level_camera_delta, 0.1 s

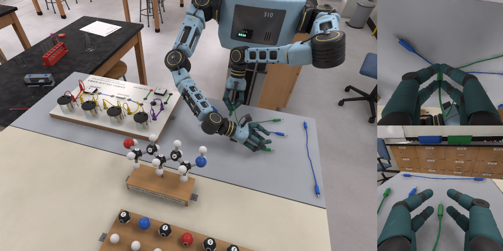R 305 675 607, 95 31 -9, -10 0 -100, 24, tips 19 -20 131, 19 20 131, -19 20 131, -19 -20 131. L 202 664 797, -6 96 -27, 98 0 -21, 0, tips 19 6 130, 19 -5 131, -19 -8 132, -19 8 131. Base. Camera 1585, 1 70 71, 100 -2 0

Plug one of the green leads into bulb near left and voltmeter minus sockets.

R500503500500500500501i500500500m500500500r500500500 L500500500t500488494i500519489m500521488r500479489 B500500500
